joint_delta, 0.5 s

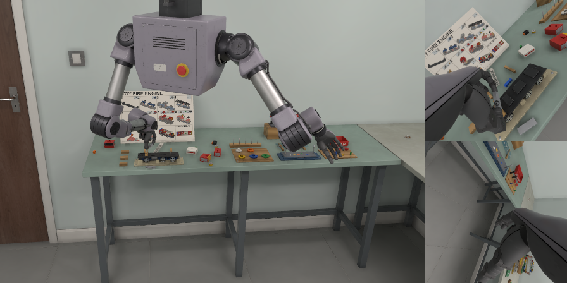R joints -25 41 110 0 -66 5, 324 -553 193, -23 -61 -76, 95 1 -30, 96, tips 15 -12 123, 26 105 124, 5 106 125, -16 106 122, -40 102 103. L joints -31 8 110 -7 -44 23, 302 330 93, 1 0 -100, -97 -23 0, 20, tips 15 -22 108, 23 -69 109, 5 -45 63, -12 -43 56, -28 -40 51. Torso joints 646. Base. Camera -1336 -683 934, 85 35 -39, 39 -92 2

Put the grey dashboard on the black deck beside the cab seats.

R497502501501503503500t500500500i500500500r500500500 L500500500499499500485t501493498i500508497m500500501r500500500l500500501 B500501502
